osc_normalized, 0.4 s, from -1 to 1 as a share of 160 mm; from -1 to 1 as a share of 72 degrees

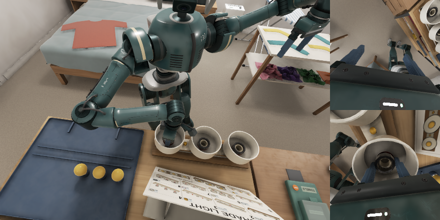R 360 -200 95, -1 -1 -100, 74 -67 0, 52. L 351 331 401, 0 0 -100, 0 -100 0, 110. Base. Camera 609 -397 736, -50 31 -81, 45 89 7

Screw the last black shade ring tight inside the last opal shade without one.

[0.003, -0.002, -0.002, 0.004, -0.007, -0.672, 0.17, 0.000, 0.000, 0.000, 0.000, 0.000, 0.000, -1.00, 0.000, 0.000, 0.000]
